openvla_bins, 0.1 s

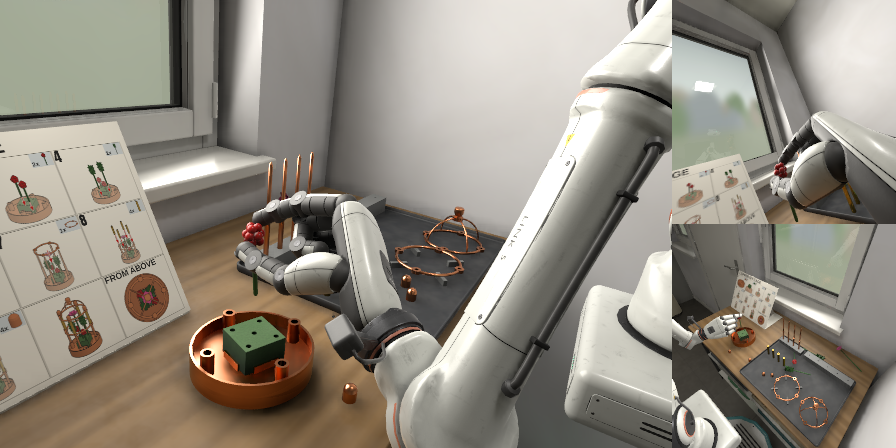R -89 13 555, -85 -9 52, 35 -83 43, 11, tips 21 43 176, 22 88 178, 10 64 89, -15 61 79, -32 59 72. Base. Camera 412, 11 -93 -36

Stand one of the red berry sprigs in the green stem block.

128 139 125 130 123 131 0 128 128 128 128 128 128 128 128 128 128 128 128 128 128 128 128 128 128
